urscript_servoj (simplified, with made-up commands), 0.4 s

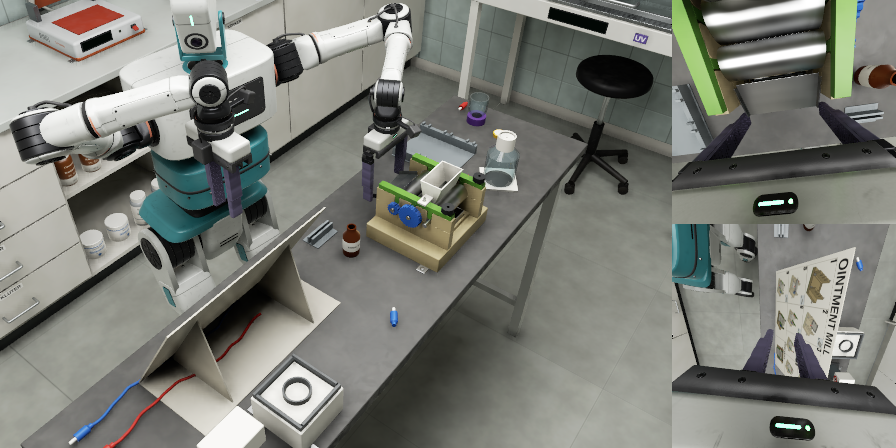R joints 135 42 -103 98 -54 103 144, 400 -200 315, 0 0 -100, 100 4 1, 40. L joints 117 67 -117 124 -83 83 62, 370 290 85, 1 0 -100, 14 -99 0, 128. Torso joints 378. Base. Camera 1238 -719 1122, -54 52 -66, 69 72 0
right: servoj([2.3645, 0.7262, -1.7998, 1.7040, -0.9495, 1.7954, 2.5170])
right: rq_move(176)
left: servoj([2.0411, 1.1728, -2.0345, 2.1643, -1.4444, 1.4445, 1.0856])
left: rq_move(0)
set_torso([0.378])
set_base([0.000, 0.000, 0.0000])

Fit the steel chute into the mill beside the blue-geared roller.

left: servoj([2.1424, 1.1749, -1.9354, 2.1516, -1.2982, 1.5954, 1.0833])
